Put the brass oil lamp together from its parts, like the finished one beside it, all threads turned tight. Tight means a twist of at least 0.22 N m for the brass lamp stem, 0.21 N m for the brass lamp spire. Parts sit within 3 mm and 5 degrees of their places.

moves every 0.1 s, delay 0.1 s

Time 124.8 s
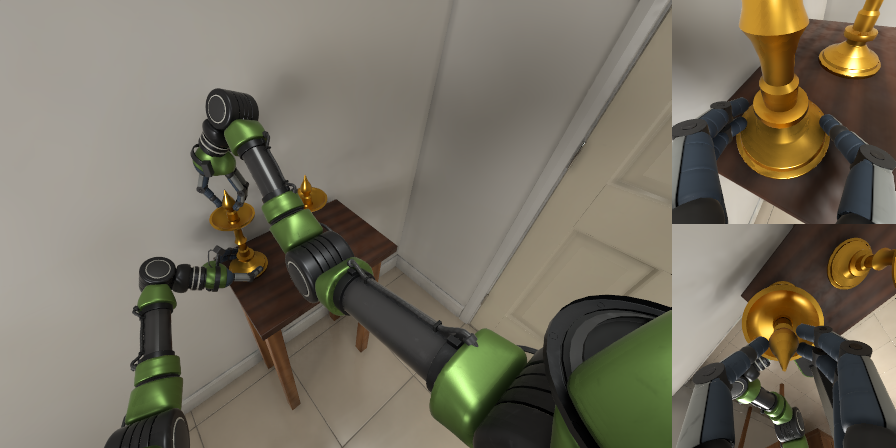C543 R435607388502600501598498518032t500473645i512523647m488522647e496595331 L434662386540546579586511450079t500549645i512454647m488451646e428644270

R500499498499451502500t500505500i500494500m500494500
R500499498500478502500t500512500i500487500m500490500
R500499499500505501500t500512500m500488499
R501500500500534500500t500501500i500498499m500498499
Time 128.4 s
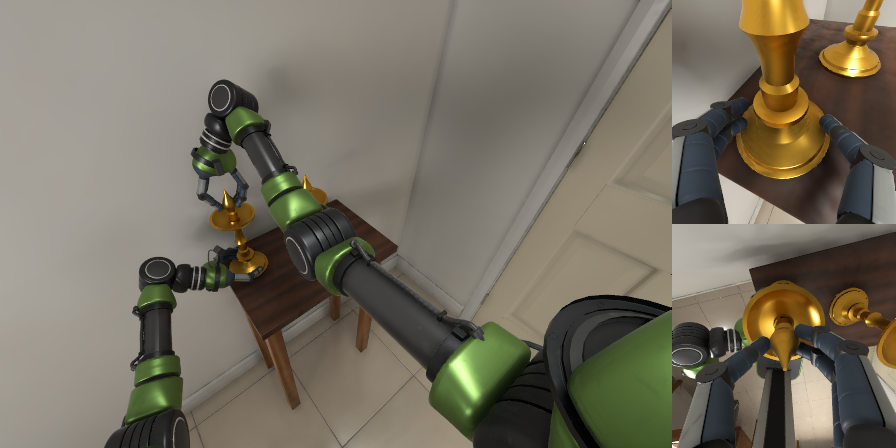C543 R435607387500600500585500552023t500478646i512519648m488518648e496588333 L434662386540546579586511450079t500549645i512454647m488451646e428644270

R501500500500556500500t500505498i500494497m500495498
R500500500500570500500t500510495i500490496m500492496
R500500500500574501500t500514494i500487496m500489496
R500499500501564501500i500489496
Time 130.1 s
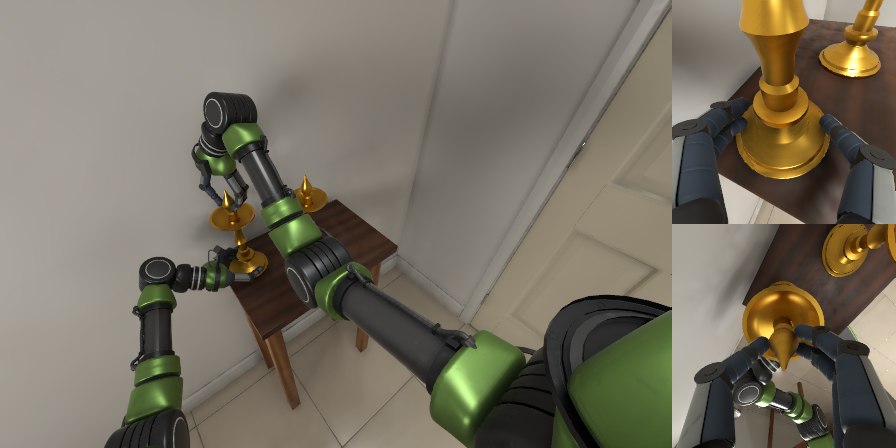C543 R435607388502600500600498498029t500474646i512521647m488521647e496598330 L434662386540546579586511450079t500549645i512454647m488451646e428644270

R500499499499436502500m500505500
R500499498499452502500t500505500i500493500m500494500
R500499498499479501500t500513500i500486500m500487500
R501500499500505501500i500487499m500487499
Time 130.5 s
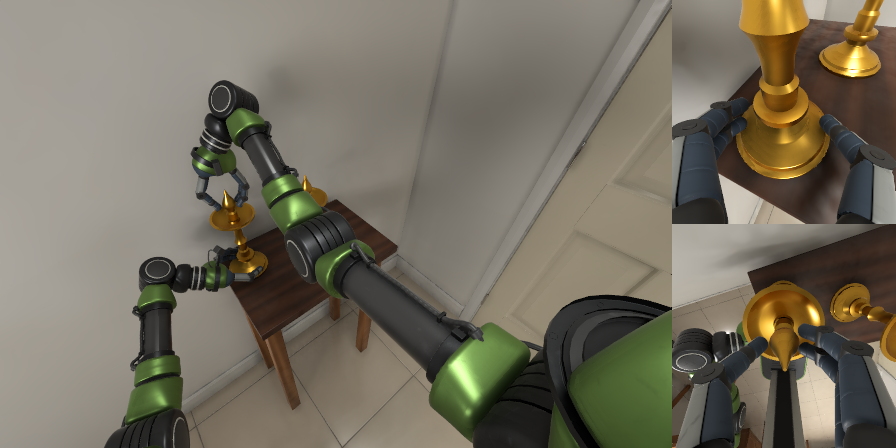C543 R434607387500600500585500553025t500477646i512520648m488519647e496587333 L434662386540546579586511450079t500549645i512454647m488451646e428644270

R501500500500534500500t500504499i500496498m500498499
R501501500500556500500t500506497i500493496m500495497
R500501500500570500500t500511495i500490496m500492496
R500500500500574501500t500515494i500488496m500489496
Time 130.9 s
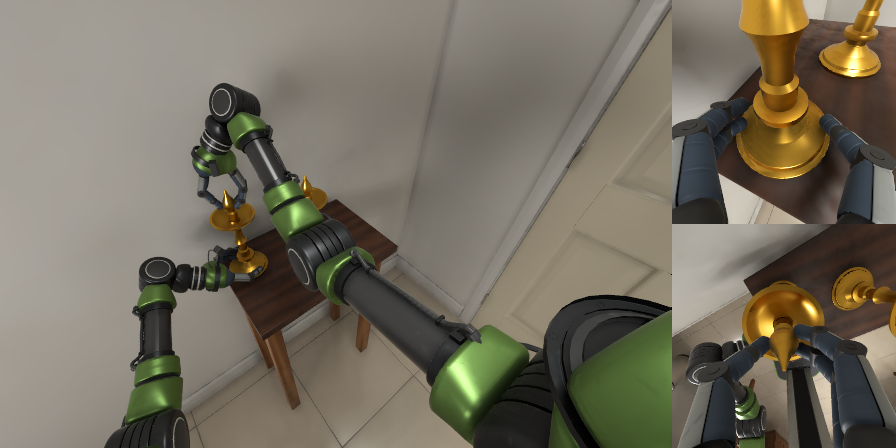C543 R435607388501600500599499511023t500478646i512518647m488518647e496596331 L434662386540546579586511450079t500549645i512454647m488451646e428644270

R500499500501564501500
R500499500501548501500t500510496i500491497m500493497
R501498500501521501500t500503499i500497499m500497499
R501498499501495500500t500499500i500501500m500501500
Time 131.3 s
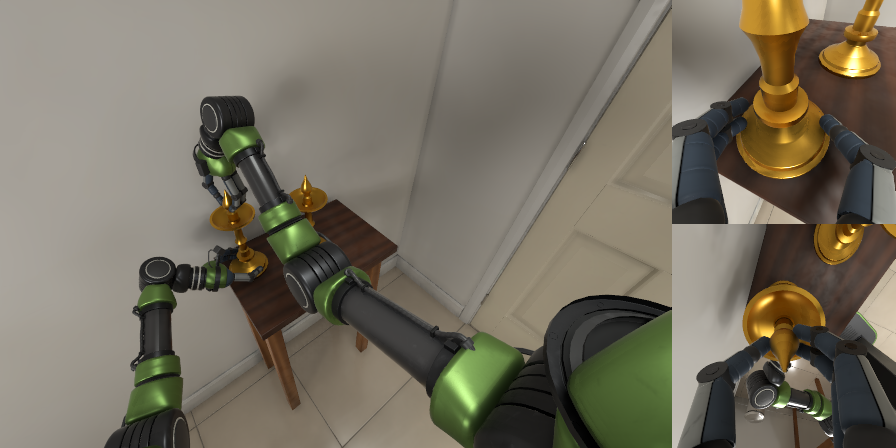C543 R434607388500600500589500455023t500478645i512518647m488518647e495603327 L434662386540546579586511450079t500549645i512454647m488451646e428644270

R501499499500466500500t500498500i500502500m500502500
R501499499500445500500t500497500i500503500m500503500
R501499499500430500500t500496500i500504500m500504500
R501499499500426501500t500495500i500506500m500506500
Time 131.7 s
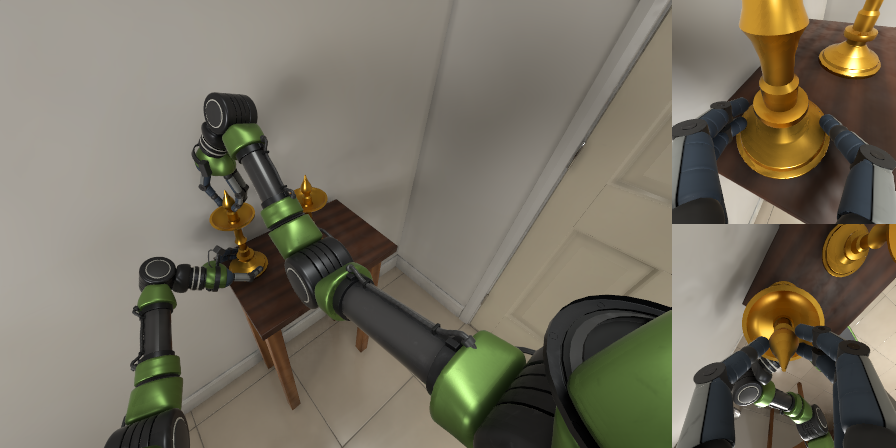C543 R435607388501600500600499498030t500474646i512522647m488521647e496598330 L434662386540546579586511450079t500549645i512454647m488451646e428644270

R500499499499436501500t500498500m500504500
R500499498499452502500t500505500i500493499m500495500
R500499498499479501500t500512500i500486499m500488500
R501499499500505501500t500512500m500488500
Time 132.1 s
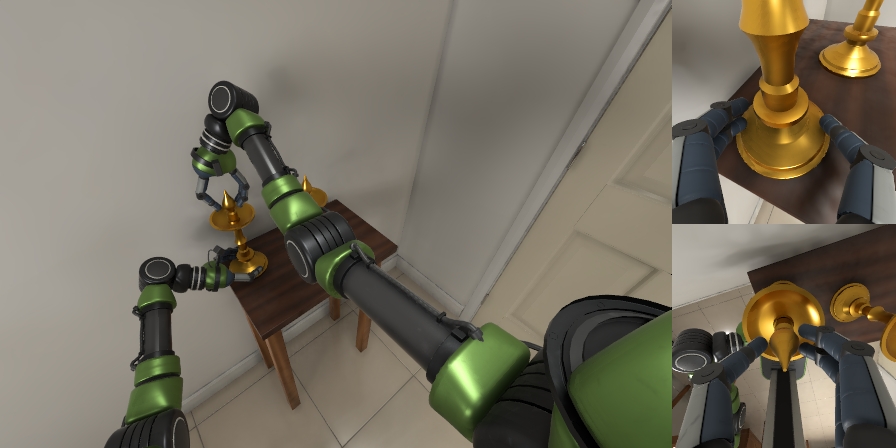C543 R434607387500600500585500553026t500477646i512520647m488520647e496588333 L434662386540546579586511450079t500549645i512454647m488451646e428644270

R501499500500534500500t500506500i500500499m500498500
R500500500500555500500t500505498i500495498m500496498
R500500500500570500500t500510495i500491496m500493496
R501500500500574501500t500512494i500488496m500490496
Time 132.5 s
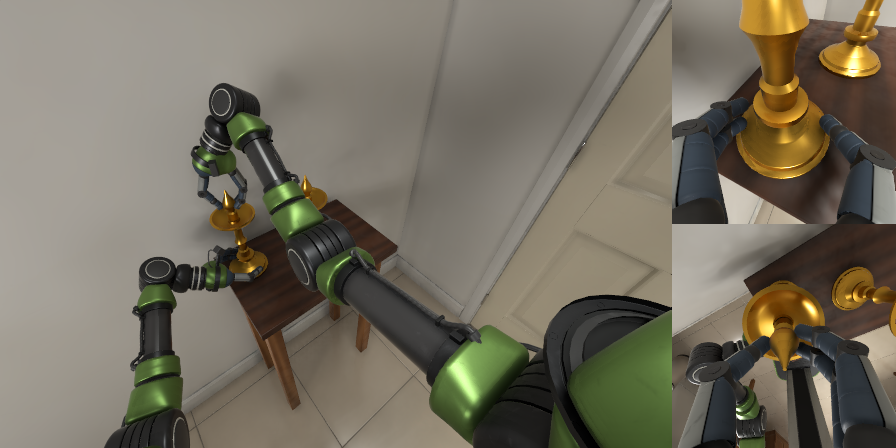C543 R434607387501600500599499511024t500478646i512519647m488518647e496596331 L434662386540546579586511450079t500549645i512454647m488451646e428644270

R501499500501564501500t500510496i500492497m500493497
R501498500501548501500t500507498i500494498m500495498
R500498500501521501500t500503500i500498500m500499500
R500498500501495500500t500499500i500501500m500501500
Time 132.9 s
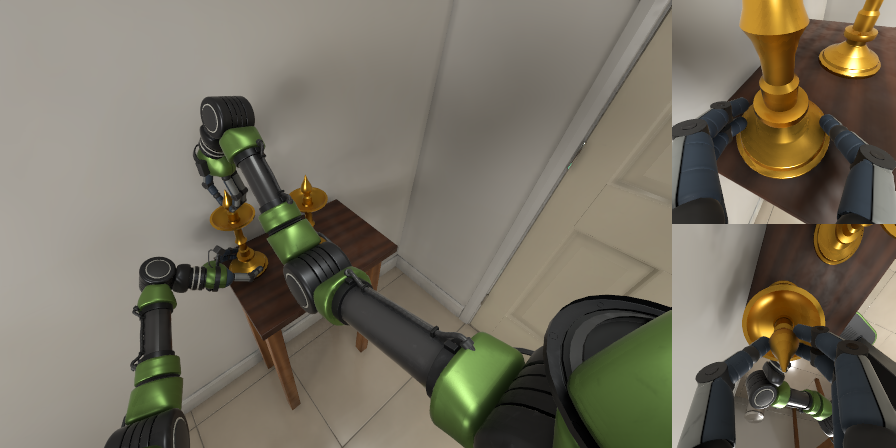C543 R435607388500600500589500455024t500477646i512519647m488518647e495603326 L434662386540546579586511450079t500549645i512454647m488451646e428644270

R501499500500466500500t500498500i500502500m500502500
R501499499500445500500t500497500i500503500m500503500
R501499499499431500500t500496500i500504500m500504500
R501499498499426501500t500496500i500505500m500505500
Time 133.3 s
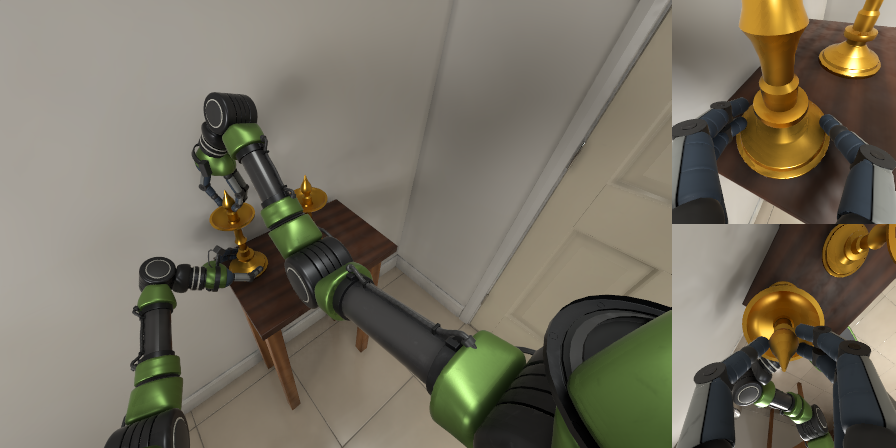C543 R435607388501600500600499498031t500474646i512522647m488522647e496598330 L434662386540546579586511450079t500549645i512454647m488451646e428644270

R501499499499435501500t500498500
R500499498499451502500t500505500i500494500m500494500
R500499499500479502500t500512500i500487500m500487500
R500499499500506501500t500513500i500487500
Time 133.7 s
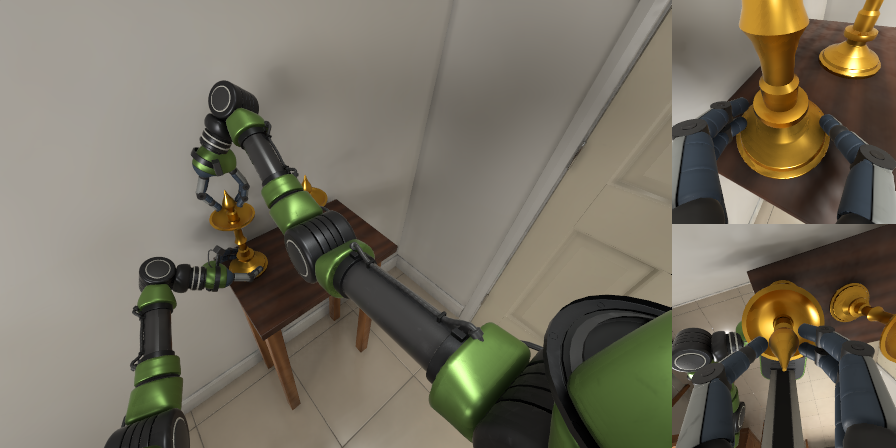C543 R434607387500600500584500554026t500477646i512520648m488519647e496587333 L434662386540546579586511450079t500549645i512454647m488451646e428644270

R501500500500534500500t500504500i500497499m500498499
R500500500500556500500t500505497i500495497m500495497
R500501500500570500500t500511495i500491495m500492496
R500500500500574501500t500514494i500489495m500489496
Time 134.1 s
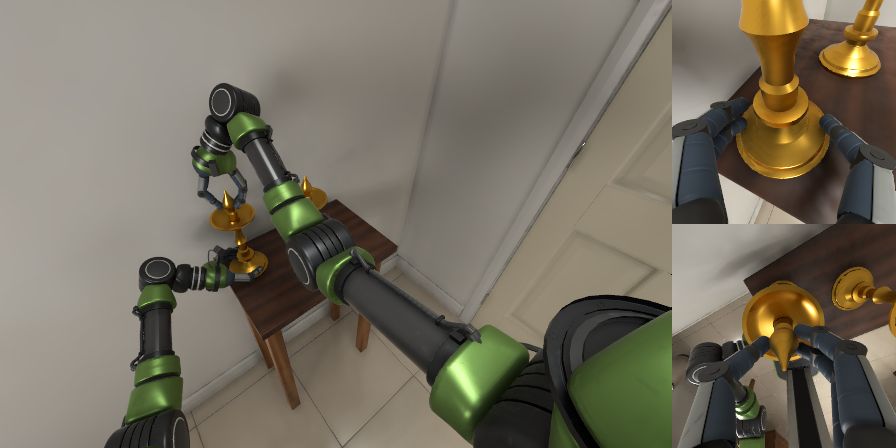C543 R434607388501600500599499511024t500478646i512519647m488518647e496596331 L434662386540546579586511450079t500549645i512454647m488451646e428644270

R500499500501564501500
R501499500501550501500
R501498500501531501500
hold
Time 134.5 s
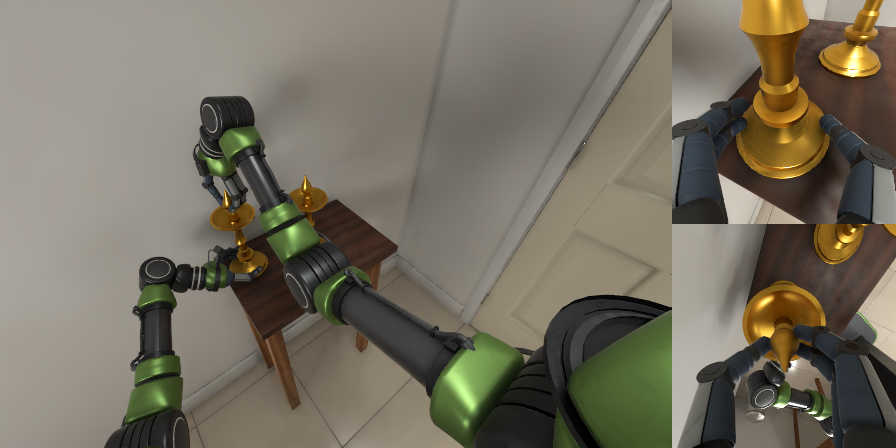C543 R434607388500600500588500453023t500478645i512518647m488518647e495603326 L434662386540546579586511450079t500549645i512454647m488451646e428644270

hold
hold
hold
hold
R501498500500491500500t500506498i500495498m500495498
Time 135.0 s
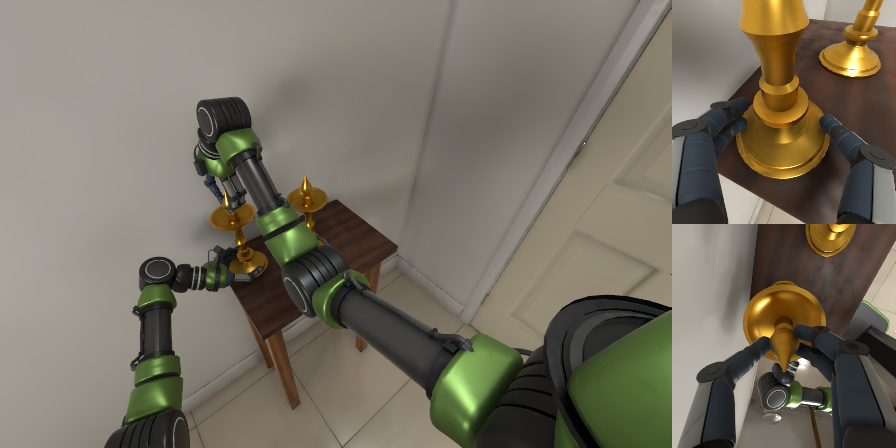C543 R434607388500600500586500448023t500478645i512519647m488518647e494603326 L434662386540546579586511450079t500549645i512454647m488451646e428644270

R501498499500479500500t500501500i500499500m500499500
R501499499500459500500t500499500i500501500m500501500
R501499499500442500500t500497500i500503500m500503500
R501499499500430500500t500497500i500504500m500504500
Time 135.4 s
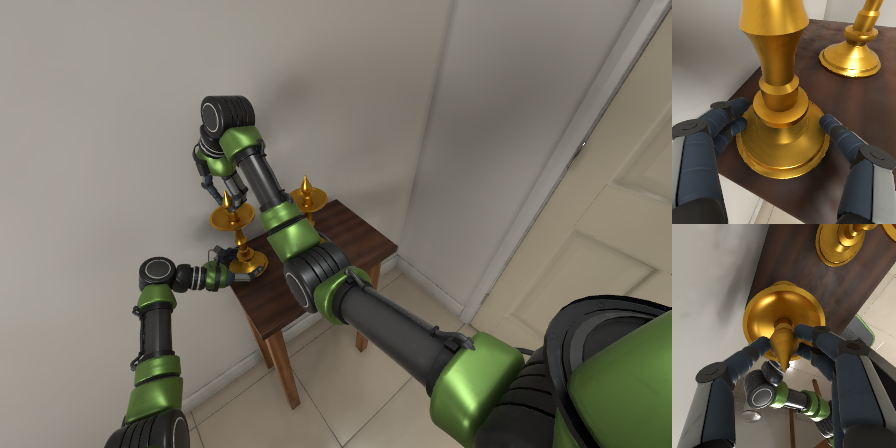C543 R435607388501600500598499479027t500476646i512520647m488520647e496600328 L434662386540546579586511450079t500549645i512454647m488451646e428644270

R501500499500426501500t500497500i500504500m500504500
R500499499499435501500
R500499498499451502500t500505500i500495500m500495500
R500499499499478501500t500513500i500487500m500488500
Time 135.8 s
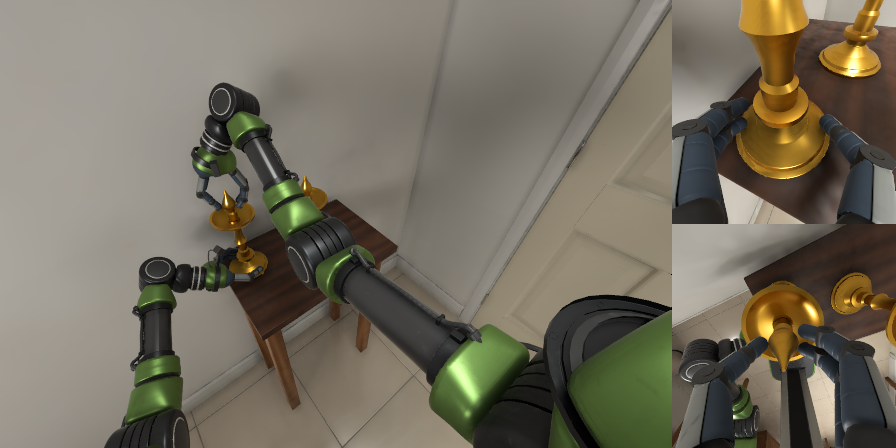C543 R434607387501600500588499548031t500474646i512523647m488522647e496589333 L434662386540546579586511450079t500549645i512454647m488451646e428644270

R501499499500505501500
R501500500500534500500t500502499i500498499m500498499
R501501500500556500500t500507496i500495496m500494496
R500501500500570500500t500513494i500491495m500491495
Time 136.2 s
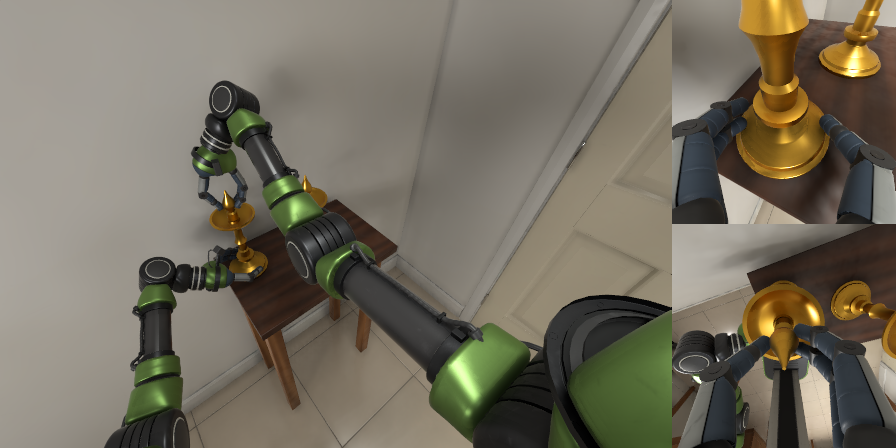C543 R435607388501600500595499531024t500477646i512519647m488518647e496593332 L434662386540546579586511450079t500549645i512454647m488451646e428644270

R500499500500574501500t500515494i500490496m500490496
R500499500501565501500t500514495i500491497
R501498500501549501500t500510497i500493498m500493498
R501498500501522501500t500503499i500498499m500498499
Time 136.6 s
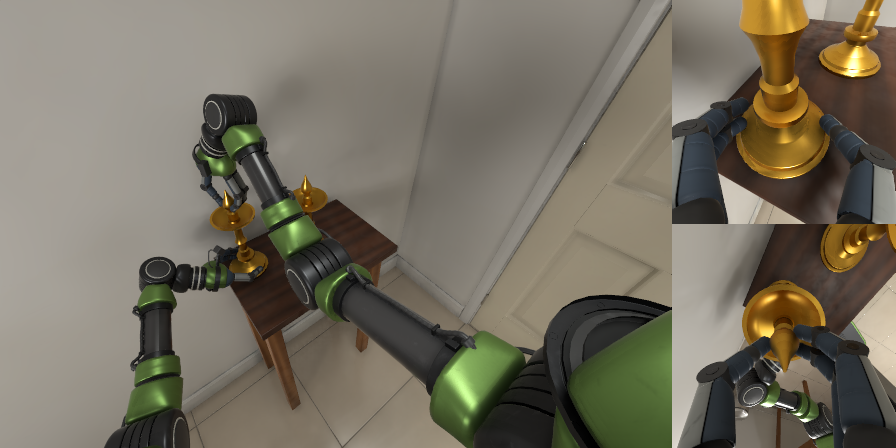C543 R434607388500600500592499461023t500478645i512519647m488518647e495602327 L434662386540546579586511450079t500549645i512454647m488451646e428644270

R501498499501495500500t500499500i500501500m500501500
R501499499500466500500t500498500i500502500m500502500
R501499499500444500500t500497500i500503500m500503500
R501499499500430500500t500496500i500504500m500504500
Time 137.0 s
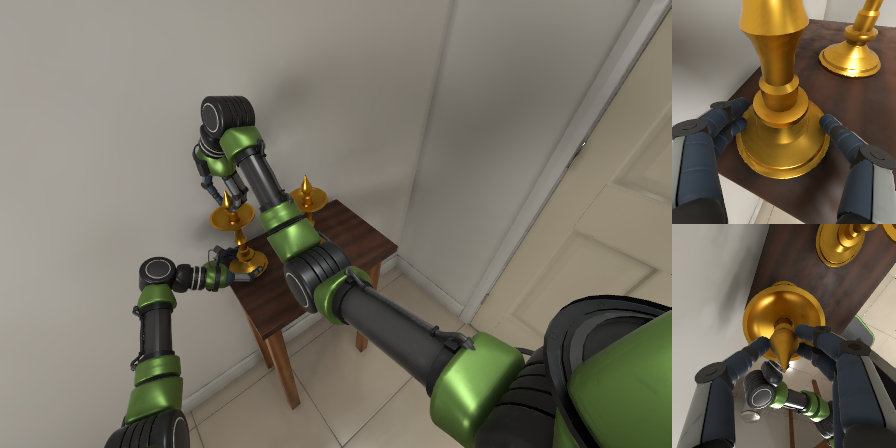C543 R435607388501600500598499479028t500475646i512521647m488520647e496600328 L434662386540546579586511450079t500549645i512454647m488451646e428644270

R500499499500426501500
R500499499499436501500i500503500m500504500
R500499498499451502500t500505500i500495500m500495500
R500499498499479501500t500512500i500488500m500488500
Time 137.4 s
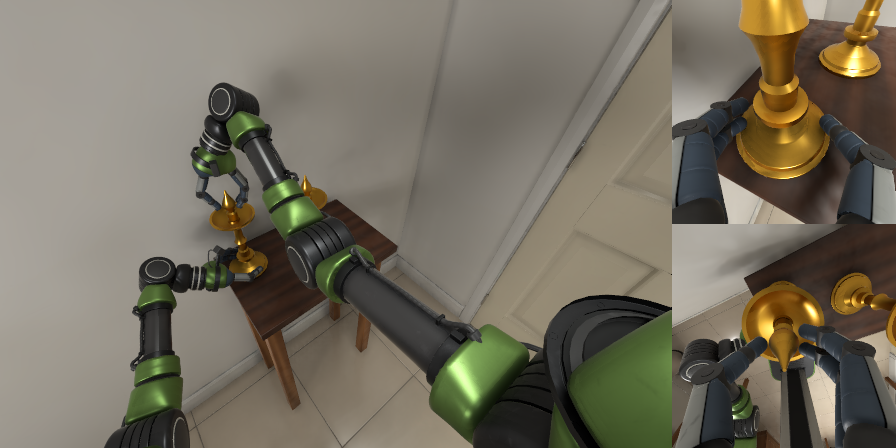C543 R434607387501600500588499548033t500474646i512524647m488523647e496589333 L434662386540546579586511450079t500549645i512454647m488451646e428644270

R501499499500505501500t500512500i500488500m500488500
R501499500500534500500t500504499i500498499m500499499
R501500500500556500500t500505497i500496497m500496497
R501500500500570500500t500511495i500492496m500492496
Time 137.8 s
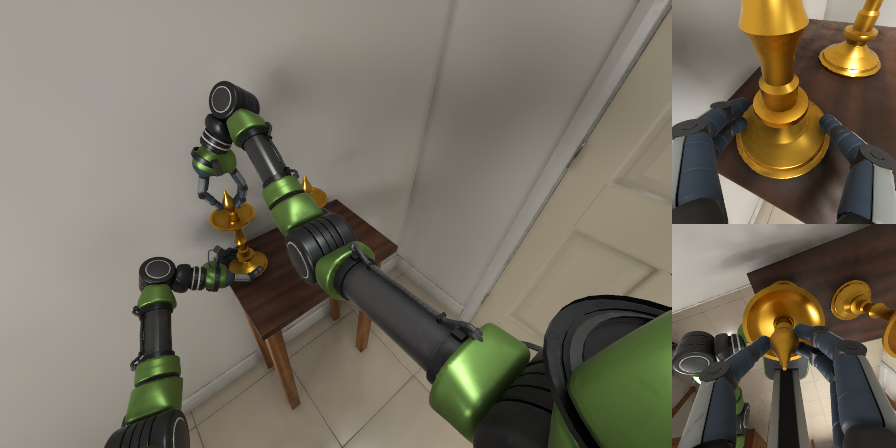C543 R434607387501600500595499530025t500478646i512520647m488519647e496593332 L434662386540546579586511450079t500549645i512454647m488451646e428644270

R501499500500574501500t500514494i500489496m500489496
R500499500501564501500i500490497m500490497
R500498500501548501500t500510497i500493498m500493498
R501498500501521501500t500503499i500498499m500498499
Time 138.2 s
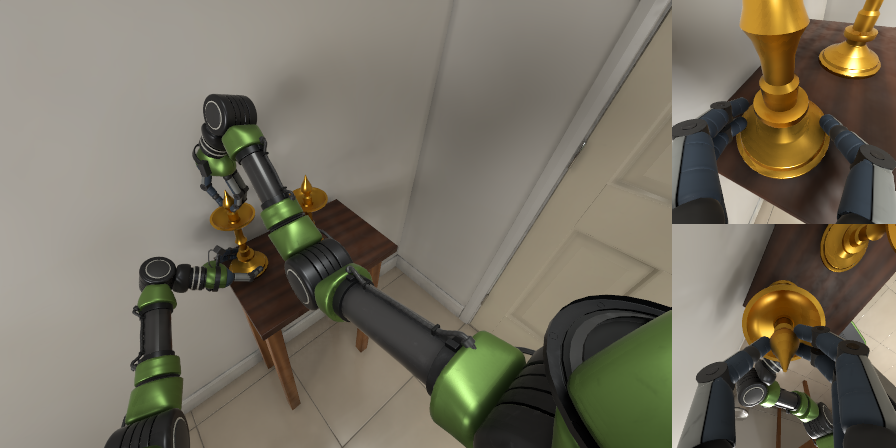C543 R435607388500600500592499461023t500478645i512519647m488518647e495602327 L434662386540546579586511450080t500549645i512454647m488451646e428644270

R501498499501495501500t500499500i500501500m500501500
R501499499500466500500t500498500i500502500m500502500
R501499499500445500500t500497500i500503500m500503500
R501499499500430500500t500496500i500504500m500504500
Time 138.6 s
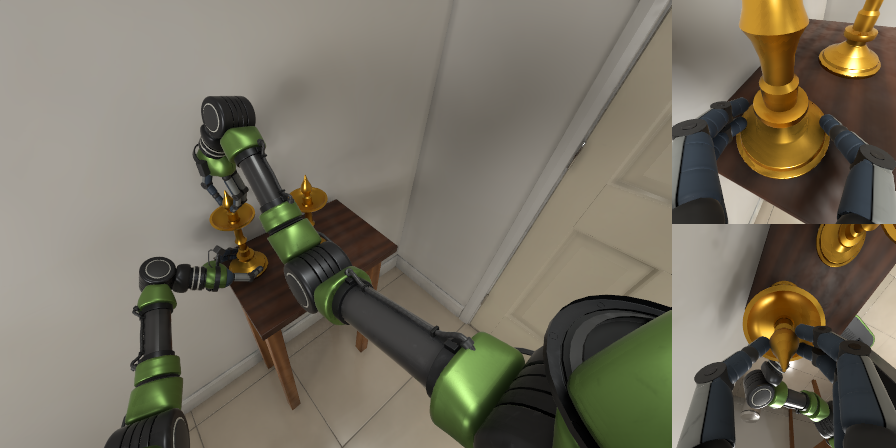C543 R435607388501600500598499479028t500475645i512521647m488521647e496600328 L434662386540546579586511450080t500549645i512454647m488451646e428644270

R501499499500426501500
R500499499499436501500t500499500i500503500m500503500
R500499498499452501500t500504500i500495500m500495500
R500499498499479501500t500512500i500487500m500488500
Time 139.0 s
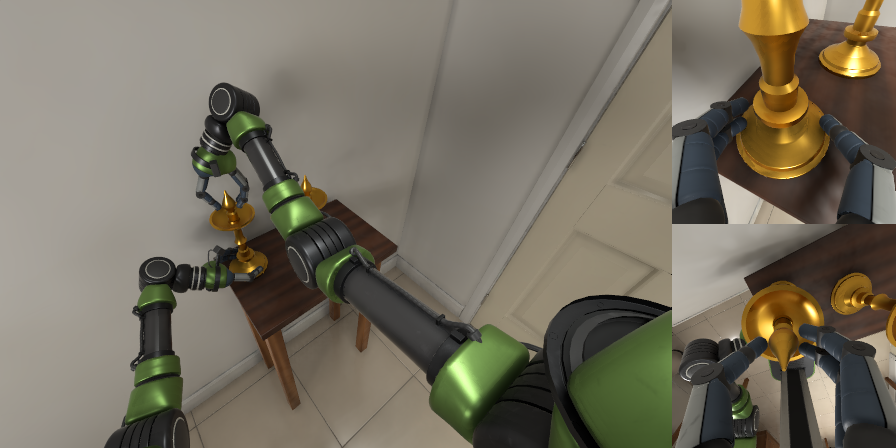C543 R434607387501600500588499548032t500474645i512524647m488523647e496589333 L434662386540546579586511450080t500549645i512454647m488451646e428644270

R501499499500505501500t500512500m500488500
R501500500500534501500t500504500i500498499m500499499
R501500500500556500500t500505497i500495497m500496497
R500501500500570500500t500510495i500492496m500492496
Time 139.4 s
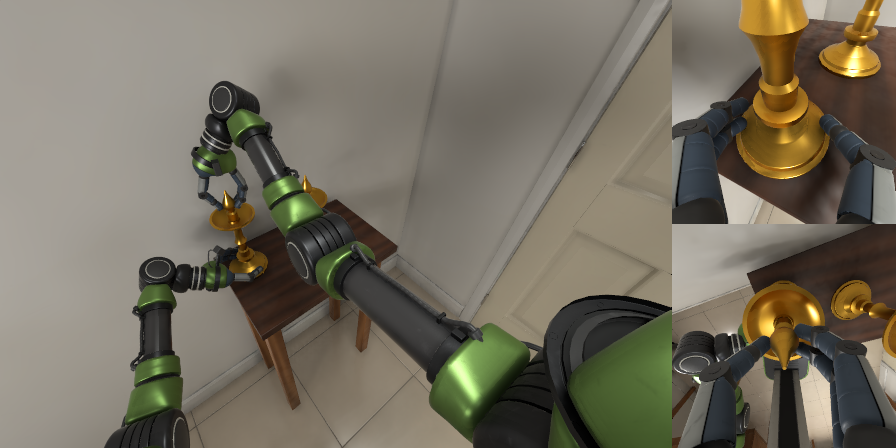C543 R434607387501600500595499530025t500477646i512520647m488519647e496593332 L434662386540546579586511450079t500549645i512454647m488451646e428644270

R500500500500574500500t500513494i500489496m500489496
R500499500501564501500m500491497
R501498500501550501500t500513496m500490497
R501498500501531501500t500513496
